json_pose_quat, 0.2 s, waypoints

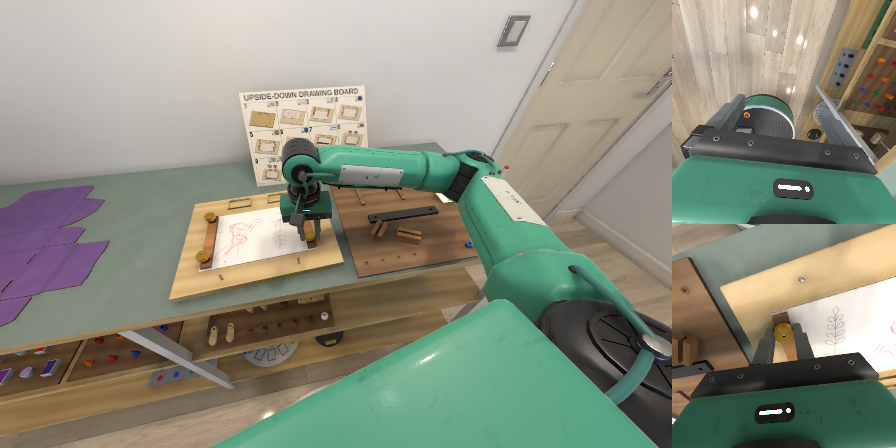R 505 -120 55, 0 0 -100, 26 96 0, 27. L 200 603 44, 0 -1 -100, 98 -19 0, 110. Base. Head -23 46. Camera 127 -31 487, 64 -28 -72, -39 -92 0
{"right": {"position": [0.505, -0.120, 0.055], "rotation": [0.003, 0.133, 0.991, -0.002], "gripper": 0.027}, "left": {"position": [0.200, 0.603, 0.044], "rotation": [0.005, 0.771, 0.637, -0.004], "gripper": 0.110}, "base": [0.000, 0.000, 0.000], "head": [-0.404, 0.797]}

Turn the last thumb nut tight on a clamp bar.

{"right": {"position": [0.504, -0.120, 0.055], "rotation": [0.001, 0.093, 0.996, -0.003], "gripper": 0.000}}
